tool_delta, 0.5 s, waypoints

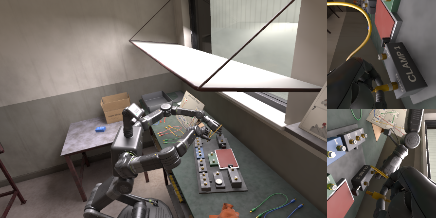R 221 835 1208, 73 68 7, -10 0 100, 0, tips 18 35 106, 18 56 109, 6 45 63, -10 43 56, -22 42 50. L 348 933 1409, 74 67 9, -13 2 99, 0, tips 14 -36 105, 18 -57 109, 7 -45 63, -10 -43 56, -22 -42 51. Base. Camera 1025, -6 42 90, 99 13 0

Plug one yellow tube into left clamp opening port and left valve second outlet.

R499501502500500500501t502521486i505480485m500500500r500500500l500500500 L499500499499502501499t507479487i505523483m500500500r500501500l500500500 B500500500
